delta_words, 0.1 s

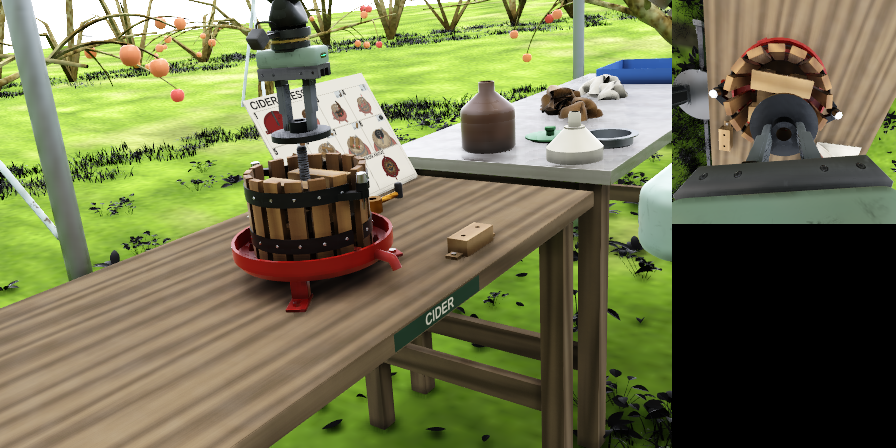R -79 185 1143, 0 100 1, -91 0 42, 33. Base. Camera 445, -3 30 95, 99 10 0

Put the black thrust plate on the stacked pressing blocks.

R left 2 up 2 near 18 tipaway 0 close 33 B500500500
